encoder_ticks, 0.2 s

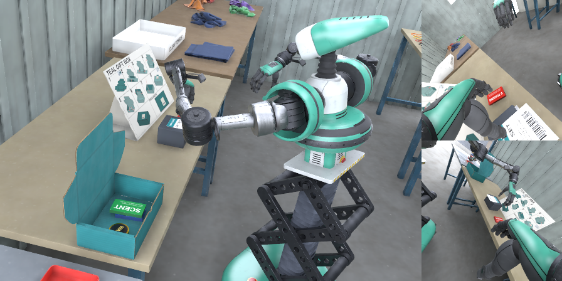R joints 78 85 -66 119 124 -59 -51, 422 -220 950, 4 17 -98, 26 95 17, 86, tips 15 -4 125, 21 97 126, 4 97 126, -12 98 121, -27 98 106. L joints 77 53 -59 95 98 -72 -33, 544 167 932, -1 -1 -100, -36 93 -1, 86, tips 15 4 124, 21 -98 126, 4 -97 125, -12 -98 122, -28 -97 106. Torso joints 204. Base. Camera -493 1342 1683, 52 -69 -50, -75 -65 12
2931,3019,1297,3399,3463,1375,1467,86,15,-4,125,21,97,126,4,97,126,-12,98,121,-27,98,106,2926,2652,1379,3126,3161,1232,1674,86,15,4,124,21,-98,126,4,-97,125,-12,-98,122,-28,-97,106,204,0,0,2048

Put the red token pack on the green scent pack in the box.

2931,3020,1298,3400,3465,1375,1466,87,15,-4,125,21,98,125,4,97,125,-12,97,122,-27,99,105,2947,2542,1351,3044,3119,1246,1675,86,15,4,124,21,-98,126,4,-97,125,-12,-97,122,-28,-98,106,204,0,0,2048
